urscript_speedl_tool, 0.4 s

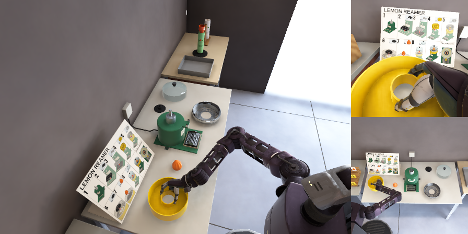R -50 994 434, -35 81 -48, -81 1 59, 63, tips 13 0 105, 20 76 106, 6 76 105, -8 33 49, -18 33 44. Base. Camera 1823, -1 72 70, 100 2 0

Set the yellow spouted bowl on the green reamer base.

speedl(in_tool([-0.001, 0.014, -0.035, -0.05, -0.01, 0.04]), a=5)
rq_move(102)
set_thumb([0.000, 0.000, 0.000])
set_index([0.000, 0.000, 0.000])
set_middle([0.000, 0.000, 0.000])
set_ring([0.001, 0.003, -0.003])
set_little([-0.002, 0.005, -0.005])
set_base([0.000, 0.000, 0.000])
